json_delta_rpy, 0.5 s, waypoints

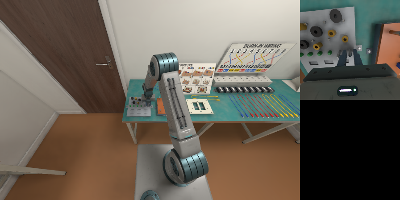R 544 156 835, 0 0 -100, -1 -100 0, 20. Base. Camera 0 149 1571, 63 -1 -78, -1 -100 0

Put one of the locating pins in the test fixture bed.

{"arm": {"position": {"x": 0.0, "y": -0.4, "z": 10.8}, "rotation": {"roll": 0.0, "pitch": 0.0, "yaw": 0.3}, "grip": 0.00}}
